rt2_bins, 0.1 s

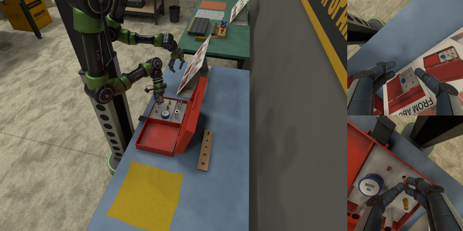R 240 -36 86, -6 3 -100, -62 78 6, 0, tips 0 -8 146, 12 11 148, -12 6 146. L 285 286 118, 0 0 -100, 71 71 0, 40, tips 0 29 145, 12 -28 147, -12 -28 147. Base. Camera 523 -903 947, -15 66 -74, 98 21 0

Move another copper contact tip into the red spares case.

0 129 127 124 126 127 128 255 128 128 128 128 128 128 128 128 128 128 128 128 128 128 128 175 128 128 128 128 128 128 128 128 128 128 128 128
